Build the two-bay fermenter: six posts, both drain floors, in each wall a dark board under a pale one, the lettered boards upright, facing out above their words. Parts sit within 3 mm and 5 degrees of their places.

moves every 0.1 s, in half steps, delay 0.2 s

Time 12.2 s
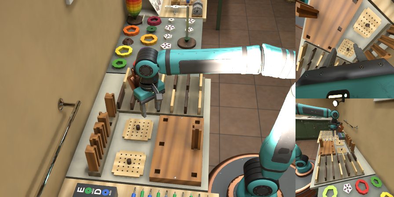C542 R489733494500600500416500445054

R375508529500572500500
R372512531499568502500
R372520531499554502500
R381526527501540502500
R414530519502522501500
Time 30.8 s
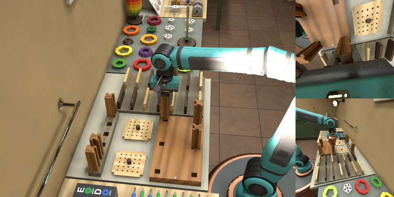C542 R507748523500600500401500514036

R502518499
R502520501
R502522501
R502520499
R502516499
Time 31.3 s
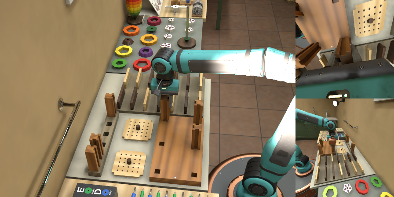C542 R507753523500600500401500514036

R502510499
R502504501
hold
hold
R502500499500500500518
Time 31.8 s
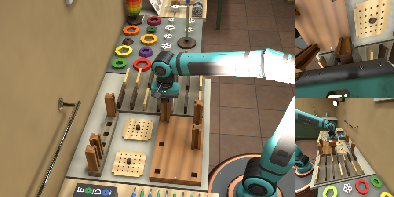C542 R507756523500600500401500515036

hold
hold
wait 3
R502482501
R502464501
R500434500
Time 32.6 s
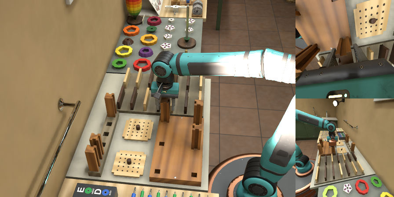C542 R507757523500600500401500515054

R498414499
R478414505
R452432510
R413460517
R382480523
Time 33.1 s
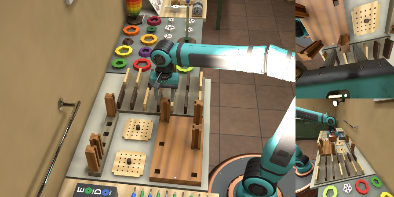C542 R506742523500600500401500515054

R365494527
R359500527
R361502528
R361506526
R370510524499502502500
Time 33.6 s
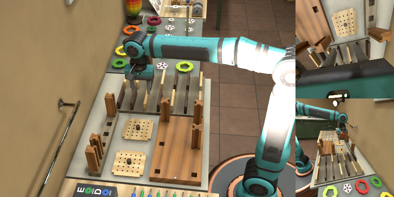C542 R478737528501600500401501515054

R385516522
R419518516
R454518509
R483510502
hold
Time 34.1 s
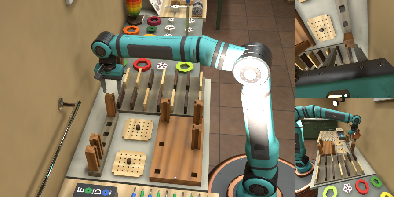C542 R449740534501600500401501515054

hold
hold
R502506499
R502516499
R502530499
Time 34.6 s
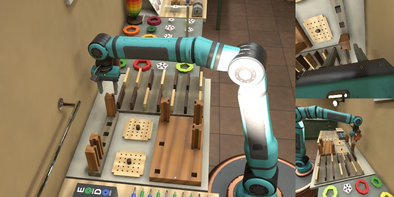C542 R447742535500600500401500515054

R502540499
R502548499
R502548499
R502534501
R502520499
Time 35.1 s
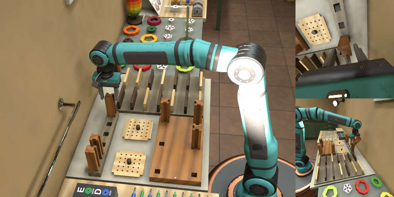C542 R447751535500600500401500515054

R502506499
hold
hold
R502496499500498500460
R502496499500498500460
R502498499500500500460
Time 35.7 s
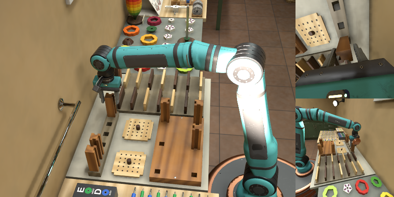C542 R447756535500600500401500515054

R502498499500500500490
R502498499500500500490
R502498499500500500490
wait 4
R502488499
R502478499
R502466499
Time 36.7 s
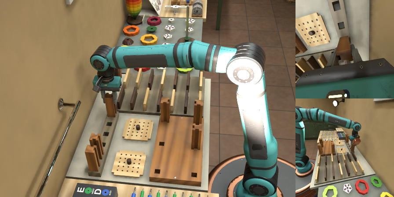C542 R447755535500600500401500515036

R502462501
R502466501
R502476499
R502486499
hold
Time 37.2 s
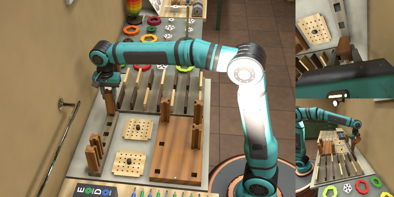C542 R447749535500600500401500515036

hold
hold
R509484490
R520474478502498501500
R547466454502492501500
R570468429500484500500
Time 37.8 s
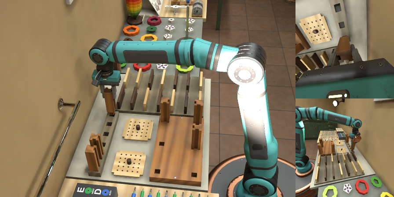C542 R447748534500600500401501515036

R590472410500470500500
R598480401500456500500
R598486400500444500500
R598490401498438499500
R597492405498436499500
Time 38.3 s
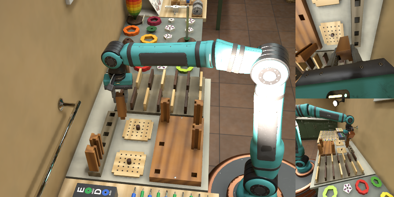C542 R463741518500600501400500497036

R597494405498436499500
R596494403498436499500
R596496403498436499500
R596498403500436500500
R596498403500436500500
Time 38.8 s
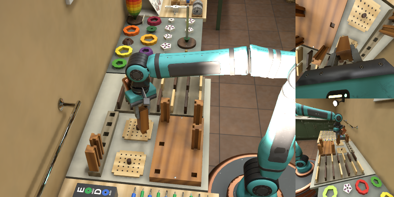C542 R486740495500600500415500447036

R596498403498436499500
R596500403498436499500
R598502401498438499500
R598504401498444499500
R595508405498456499500
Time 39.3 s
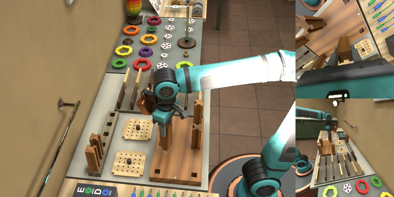C542 R508741472500600501454501411036

R587514411498470499500
R567516433499484498500
R542516457
R520514480
R506510493
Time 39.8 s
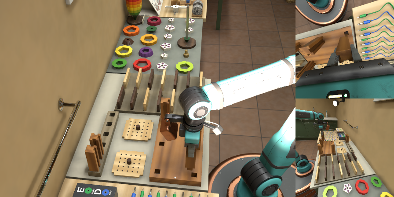C542 R529743451499600501485501401036

hold
R500500500
hold
hold
R502504501
R502508501
